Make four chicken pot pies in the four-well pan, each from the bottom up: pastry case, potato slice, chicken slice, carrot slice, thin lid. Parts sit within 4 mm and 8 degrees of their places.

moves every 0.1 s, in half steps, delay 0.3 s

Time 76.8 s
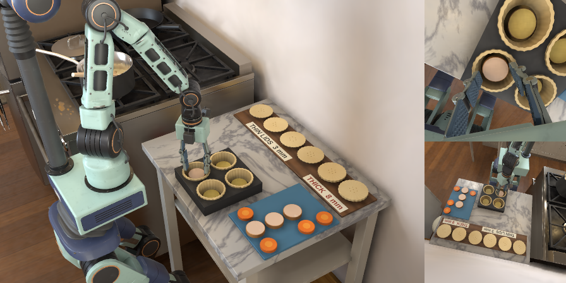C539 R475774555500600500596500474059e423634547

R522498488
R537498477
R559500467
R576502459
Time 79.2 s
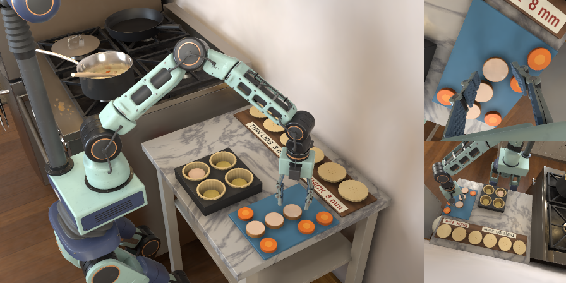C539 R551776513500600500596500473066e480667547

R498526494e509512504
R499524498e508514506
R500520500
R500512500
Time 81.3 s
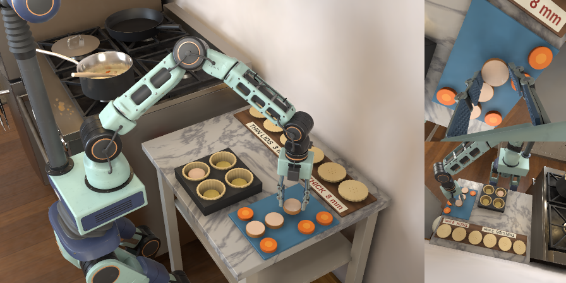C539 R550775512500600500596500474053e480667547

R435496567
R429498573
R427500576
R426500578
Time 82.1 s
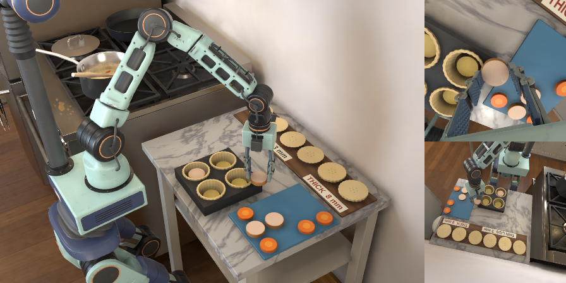C539 R524769539501600500596499474053e456650558

R429498573
R439500564
R448500553
R465500539
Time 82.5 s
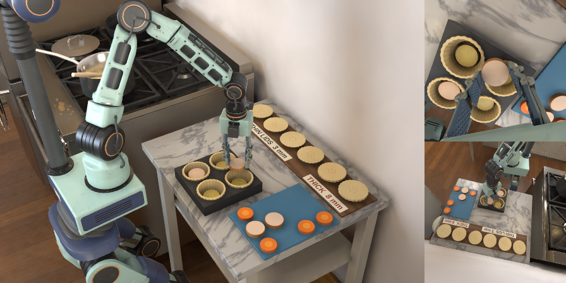C539 R506769558500600500596499474053e438643561

R479500522
R492500510
hold
hold
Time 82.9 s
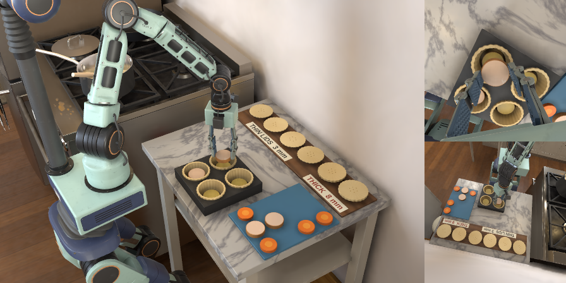C539 R498769567500600499596500474053e432641562

hold
R501508502e503504512
R503518503e507508519
R503522503
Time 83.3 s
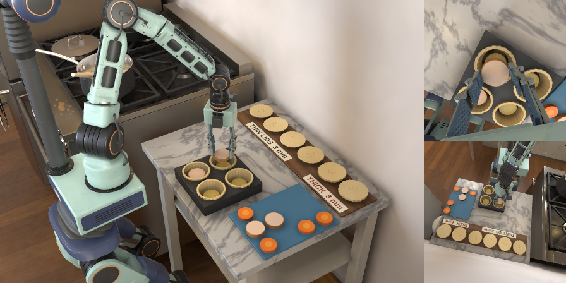C539 R497769567500600500596500474053e432641562

R501520502
R500514500
R500508500500500500506
hold
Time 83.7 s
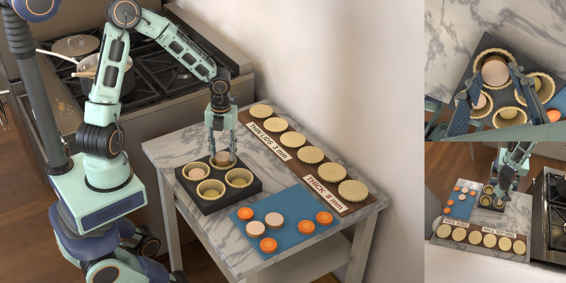C539 R498773568500600500596500474053e434643565

hold
R500500500
hold
hold
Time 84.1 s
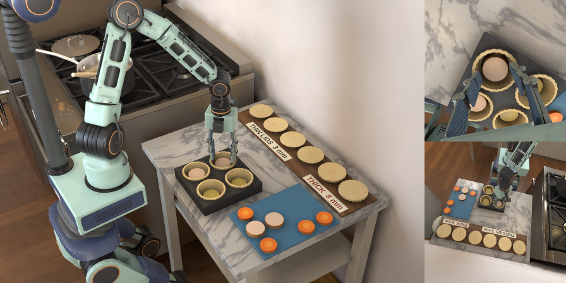C539 R498774568500600500596500474059e435644566

R500490500
R499482498500500500507
R500484494
R505494488
R511498470
R517500450
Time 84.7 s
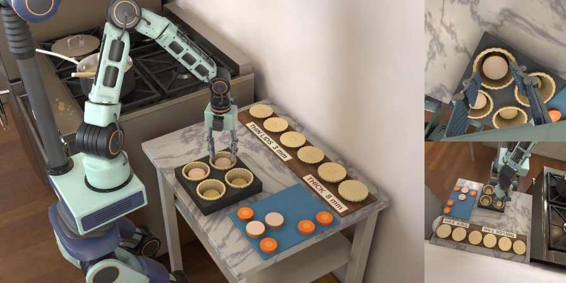C539 R498772567500600500596500474065e434643565

R524500427
R528500414
R532500404
R534500397
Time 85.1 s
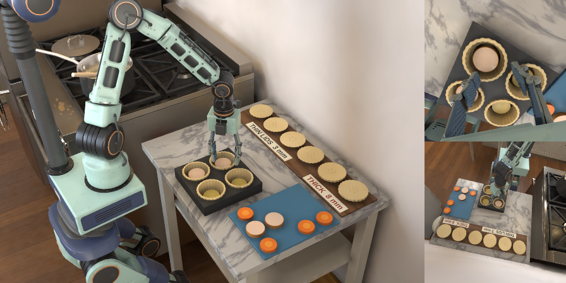C539 R501771559500600500596500474066e435642562

R533500400
R532500398
R532500398
R534500397
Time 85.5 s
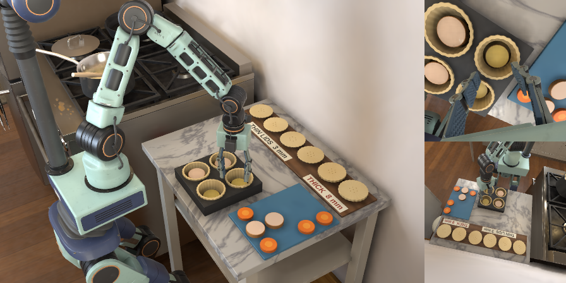C539 R508771538499600500596501474066e444643556

R534500397
R532502404
R527508418
R523514432
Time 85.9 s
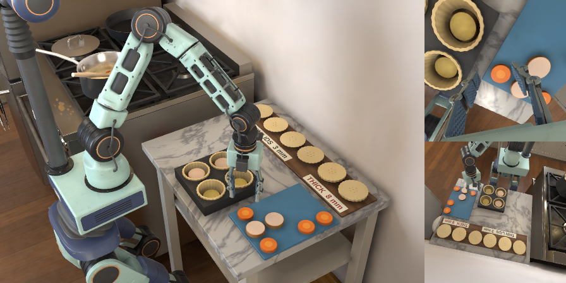C539 R516771512499600501596501474066e458647547

R515518455
R509520471
R505512486
hold
